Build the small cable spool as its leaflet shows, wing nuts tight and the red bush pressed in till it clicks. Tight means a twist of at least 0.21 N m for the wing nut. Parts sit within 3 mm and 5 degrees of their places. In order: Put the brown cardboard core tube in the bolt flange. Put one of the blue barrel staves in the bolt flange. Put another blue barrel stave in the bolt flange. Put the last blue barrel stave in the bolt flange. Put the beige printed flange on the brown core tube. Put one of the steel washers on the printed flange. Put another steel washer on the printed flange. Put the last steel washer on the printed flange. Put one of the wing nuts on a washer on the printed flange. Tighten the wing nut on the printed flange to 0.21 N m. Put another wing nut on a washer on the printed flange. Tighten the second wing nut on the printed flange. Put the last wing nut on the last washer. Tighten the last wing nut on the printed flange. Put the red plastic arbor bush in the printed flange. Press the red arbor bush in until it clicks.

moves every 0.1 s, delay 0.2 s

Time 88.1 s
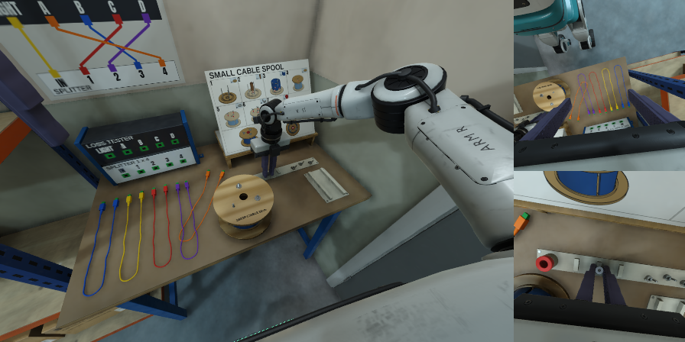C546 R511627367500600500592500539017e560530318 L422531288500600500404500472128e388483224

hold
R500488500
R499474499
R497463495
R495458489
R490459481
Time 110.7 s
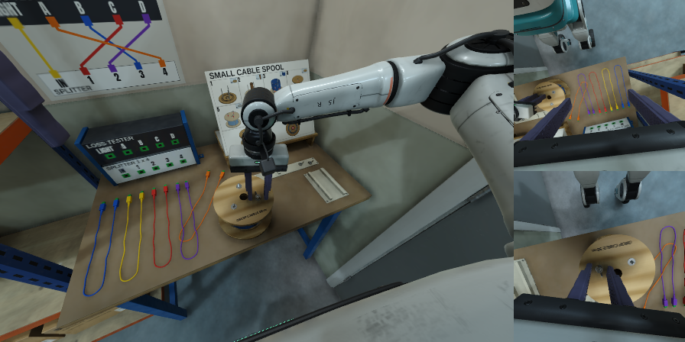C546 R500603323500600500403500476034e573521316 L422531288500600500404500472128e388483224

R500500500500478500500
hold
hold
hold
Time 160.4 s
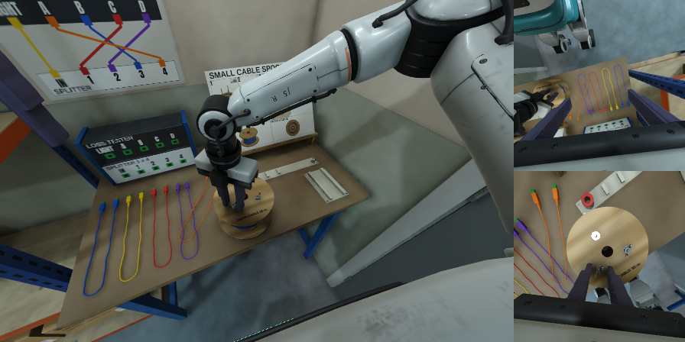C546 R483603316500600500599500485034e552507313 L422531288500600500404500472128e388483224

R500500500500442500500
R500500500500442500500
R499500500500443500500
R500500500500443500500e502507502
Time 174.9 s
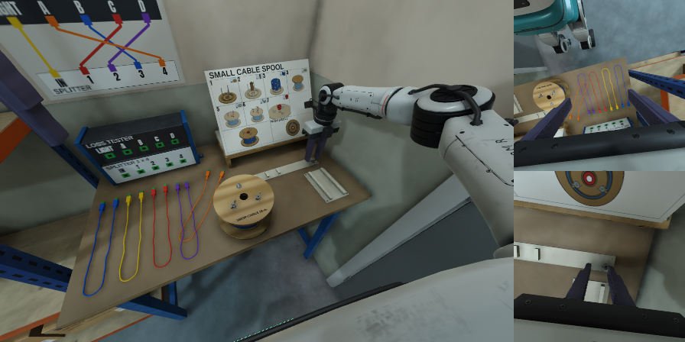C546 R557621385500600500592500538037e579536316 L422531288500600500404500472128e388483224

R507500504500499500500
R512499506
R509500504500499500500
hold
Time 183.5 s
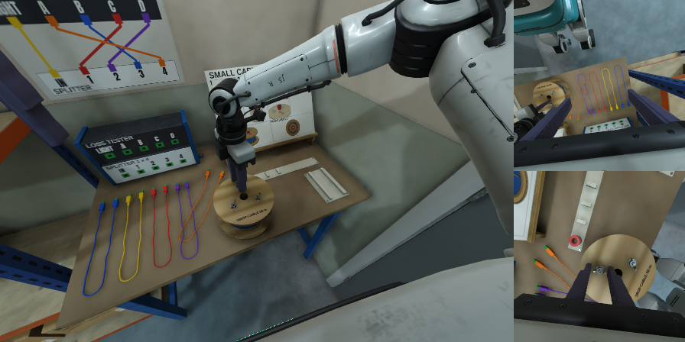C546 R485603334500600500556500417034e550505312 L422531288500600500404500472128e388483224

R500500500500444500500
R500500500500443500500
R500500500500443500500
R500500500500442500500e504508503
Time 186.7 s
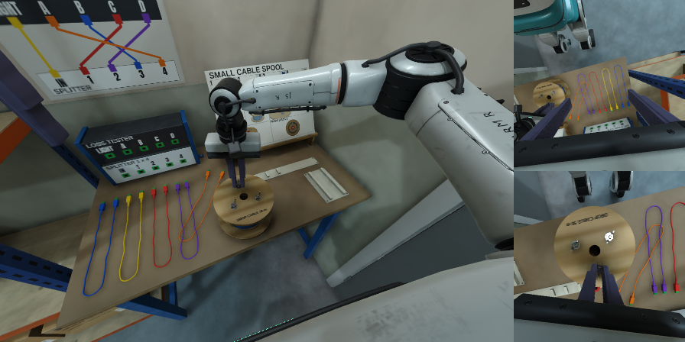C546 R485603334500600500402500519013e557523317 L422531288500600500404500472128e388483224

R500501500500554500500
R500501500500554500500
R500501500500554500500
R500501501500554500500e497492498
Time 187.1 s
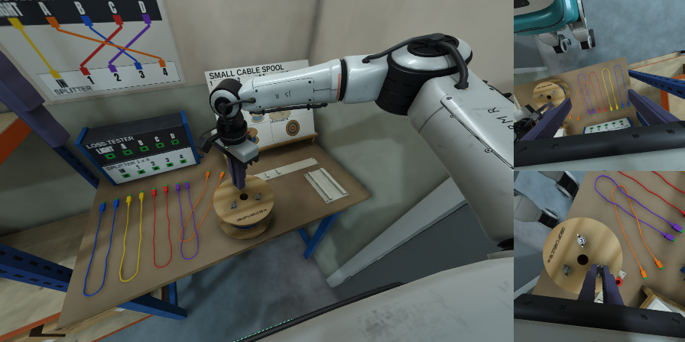C546 R485603334500600500447500585013e557520317 L422531288500600500404500472128e388483224

R500501501501554500500
R499501501501554500500
R500501501500554500500
R500501501500554500500
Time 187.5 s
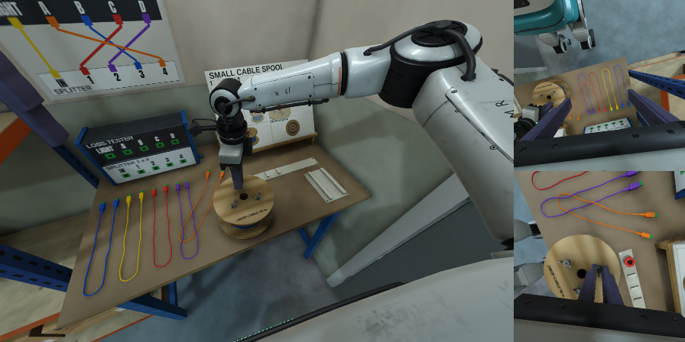C546 R485603334500600500527500596013e556517316 L422531288500600500404500472128e388483224

R500501501500554500500e496490497
R500501501500554500500
R500501501501554500500
R500501501501554500500
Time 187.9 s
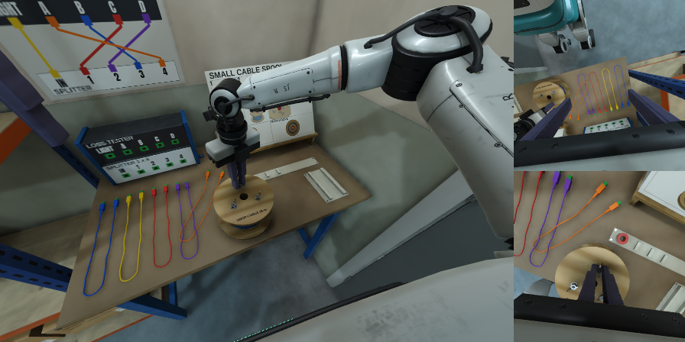C546 R485603334500600500589500545013e554513315 L422531288500600500404500472128e388483224

R500501501500554500500
R500501501500554500500
R500501501500554499500e492489495
R500501501500553499500
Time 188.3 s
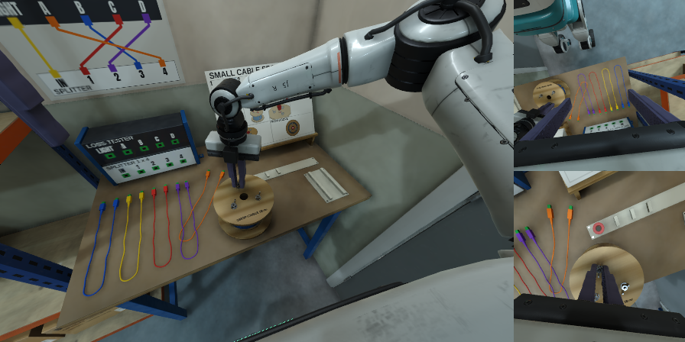C546 R485603334500600500594500465013e553510314 L422531288500600500404500472128e388483224

R500501501500546500500
R500501501501536500500
R500501501501520500500
R500501501500507500500
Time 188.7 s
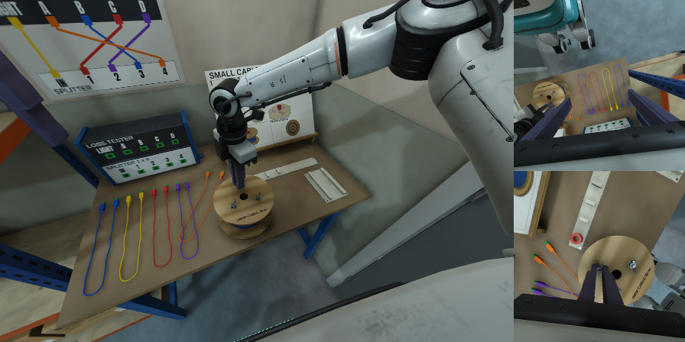C546 R485603334500600500549500413013e550505312 L422531288500600500404500472128e388483224

hold
hold
R500501501500499500521
hold
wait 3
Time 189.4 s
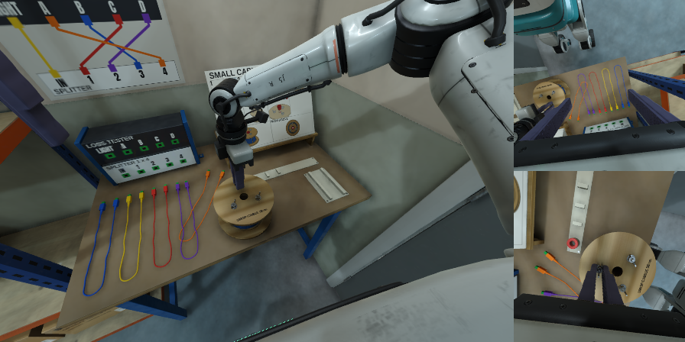C546 R485603334500600500544500410013e550505312 L422531288500600500404500472128e388483224

hold
R500499499500486500500
R500499499500463500500
R500500500500448500500
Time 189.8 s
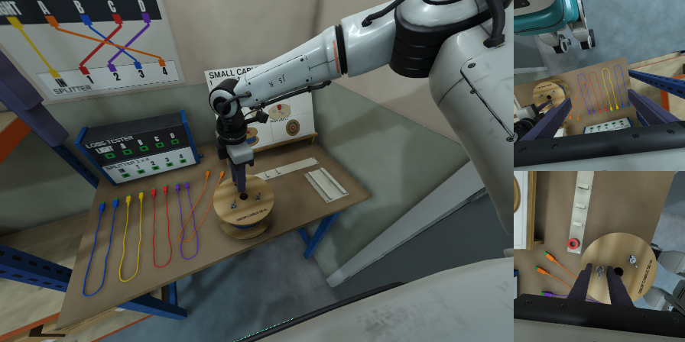C546 R485603335500600500547500412034e550506312 L422531288500600500404500472128e388483224

R500501500500443500500
R500500500500442500500
R500500500500442500500e504507503
R500500500500443500500
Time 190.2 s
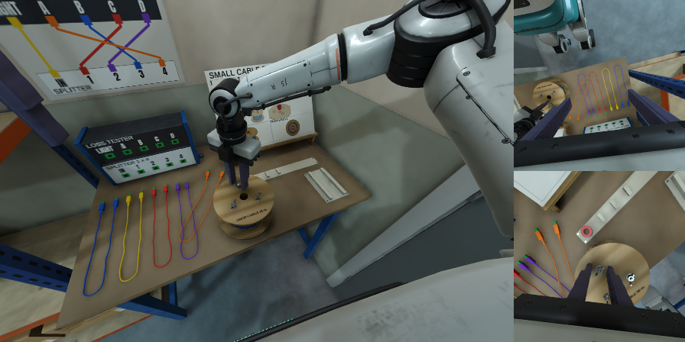C546 R485603334500600500595500470034e553511314 L422531288500600500404500472128e388483224

R500500500500443500500
R500500500500442500500
R500500500500442500500
R500500500500442500500
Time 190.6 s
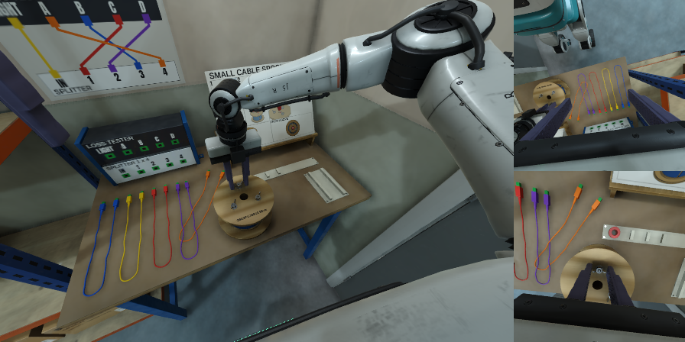C546 R485603334500600500584500555034e555515316 L422531288500600500404500472128e388483224

R500500500500443500500e503505501
R500500500500443500500
R500500500500442500500
R500500500499442500500
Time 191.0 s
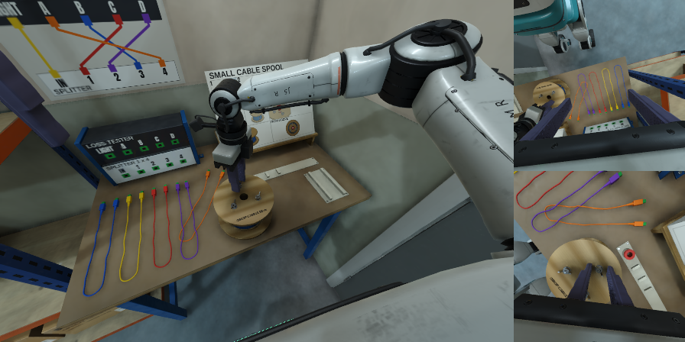C546 R485603334500600500510500599034e556518316 L422531288500600500404500472128e388483224

R500500500500443500500
R500500500500443500500
R500500500500442499500e498504501
R499500500500442500500
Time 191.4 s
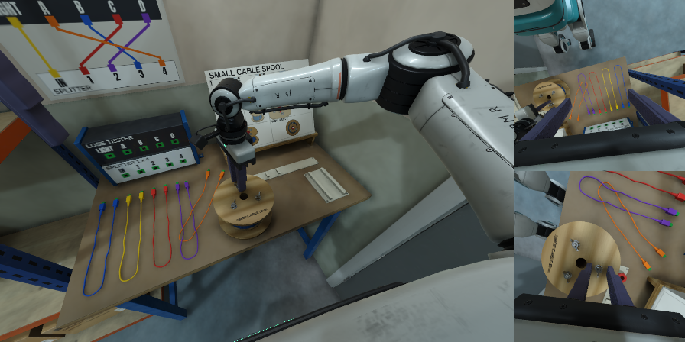C546 R485603334500600500430500571034e557521317 L422531288500600500404500472128e388483224

R500500500500442500500
R501500500500447500500
R500500500500456500500
R499500500500470500482e498499500
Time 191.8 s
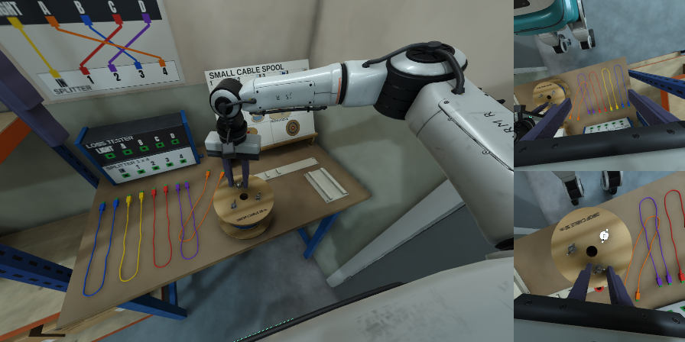C546 R485603334500600500400500491034e558524318 L422531288500600500404500472128e388483224

R500500500500486499500
hold
R500500500
hold
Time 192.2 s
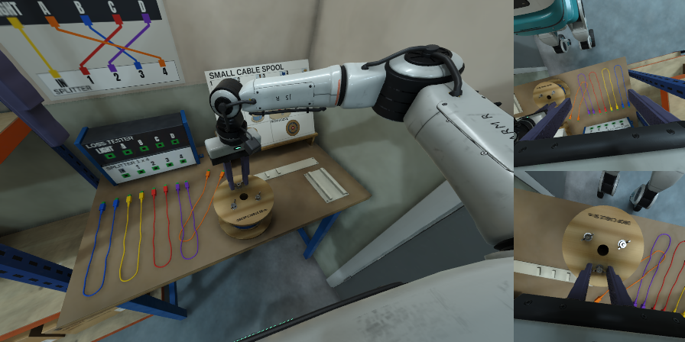C546 R485603334500600500411500455027e557524318 L422531288500600500404500472128e388483224

hold
R500500500500514500500
R500501500500537500500
R500501500500552500500
R500501500500557500500
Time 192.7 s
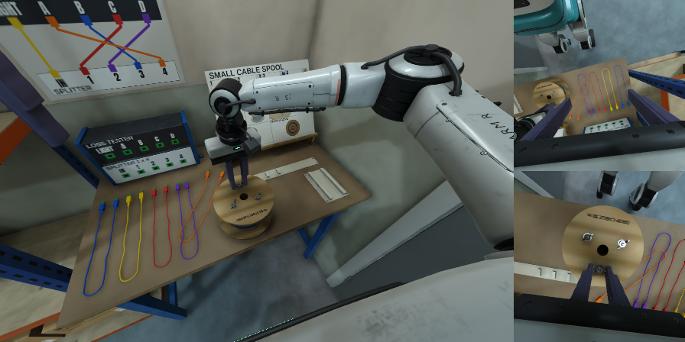C546 R485603334500600500404500471027e557523318 L422531288500600500404500472128e388483224

R500501500500558500500
R500501500501557500500e499491498
R500501500501557500500
R499501500500558500500
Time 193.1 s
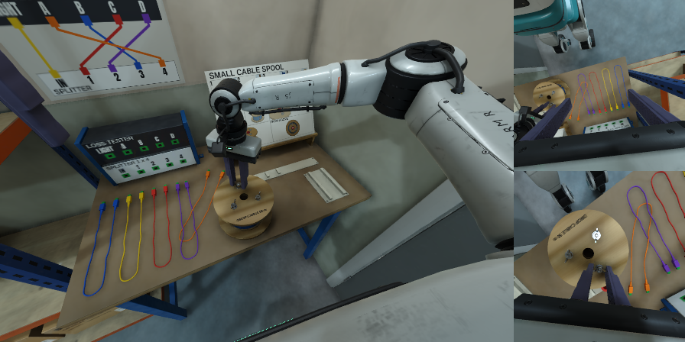C546 R485603334500600500416500554027e557521317 L422531288500600500404500472128e388483224

R499501500500558501500
R499501500500558501500
R499501501500558500500e497492498
R499501501500557500500
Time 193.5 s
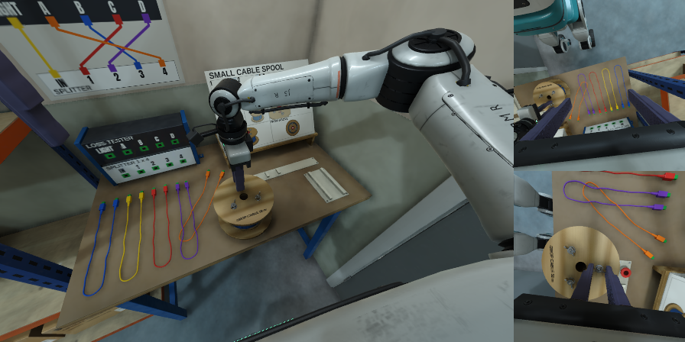C546 R485603334500600500489500599027e556519317 L422531288500600500404500472128e388483224

R499501501501557500500
R499501501501558500500
R499501501501558500500e496488496
R500501501501558500500
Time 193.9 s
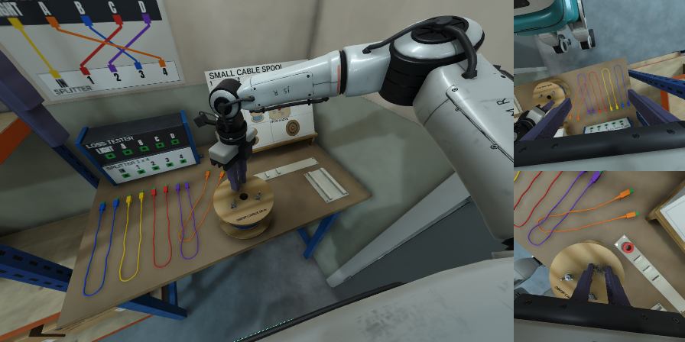C546 R485603334500600500569500572027e555515316 L422531288500600500404500472128e388483224

R500501501501558500500
R500501501500557500500
R500501501500557500500
R500501501501558500500
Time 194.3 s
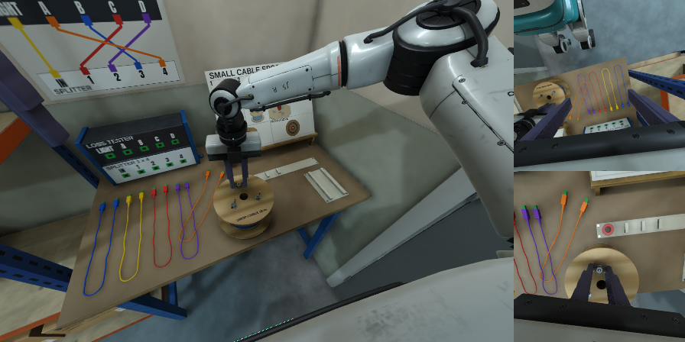C546 R485603334500600500600500492027e553511314 L422531288500600500404500472128e388483224

R500501501501553500500e493488495
R500501501500545500500
R500501501500531500500
R500501501500514500500
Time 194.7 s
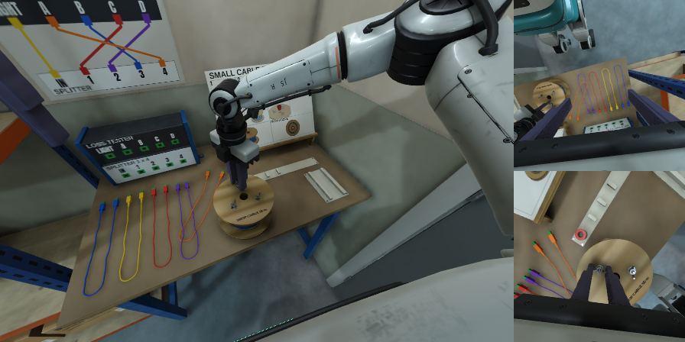C546 R485603334500600500561500421027e551506312 L422531288500600500404500472128e388483224

hold
hold
R500501501500499500510
R500501501500499500507
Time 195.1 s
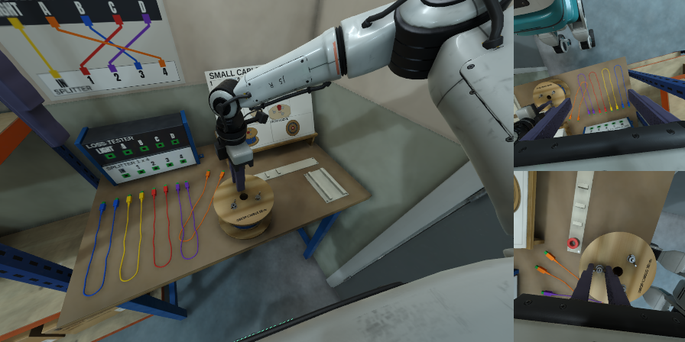C546 R485603334500600500544500410027e550506312 L422531288500600500404500472128e388483224

hold
hold
R500500500500496500500
R500499499500475500500
R500500499500453500500
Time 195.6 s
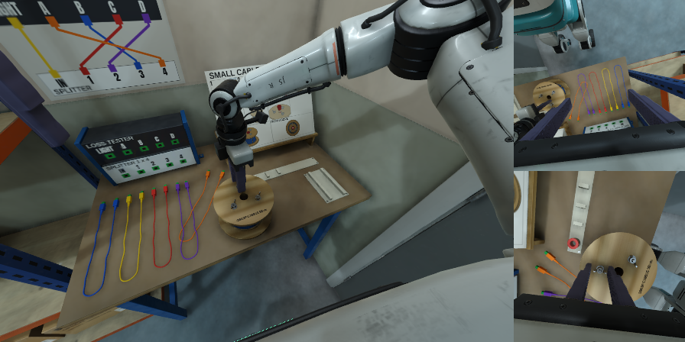C546 R485604335500600500545500411034e550506312 L422531288500600500404500472128e388483224

R500500500500444500500
R500500500500443500500
R500500501500443500500
R500500500500442500500e503507502
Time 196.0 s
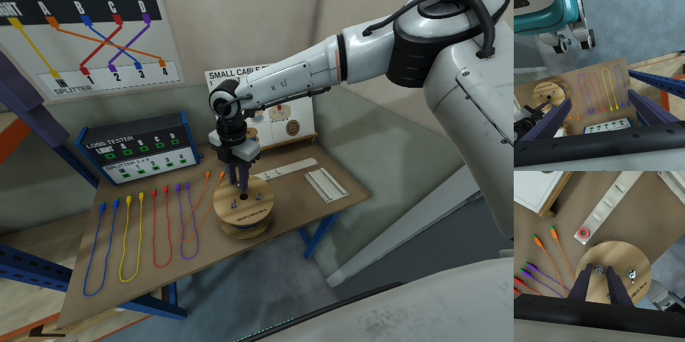C546 R485604334500600500592500460034e553511314 L422531288500600500404500472128e388483224

R500500500500442500500
R500500500500442500500
R500500500500443500500
R500500500500443500500
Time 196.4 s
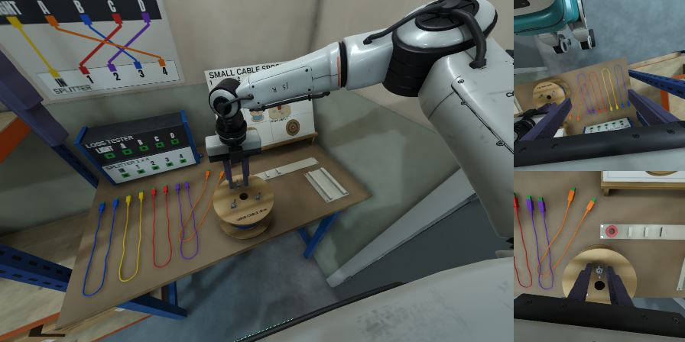C546 R485603334500600500589500546034e555514315 L422531288500600500404500472128e388483224

R500500500500442500500
R500500500500442500500e501506502
R500500500500443500500
R500500500500443500500
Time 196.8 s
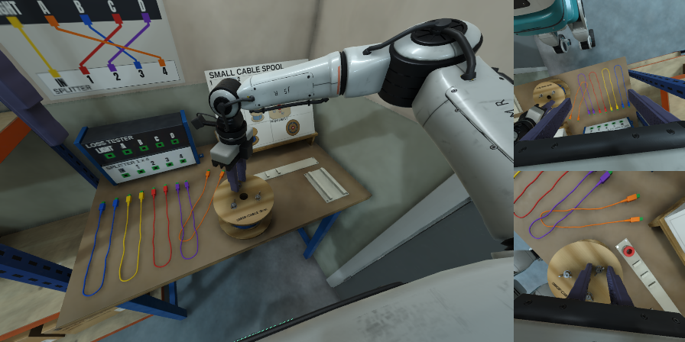C546 R485603334500600500521500598034e556518316 L422531288500600500404500472128e388483224

R501500500500442500500
R500500500500442500500
R500500500500443499500e499505501
R500500500500443499500
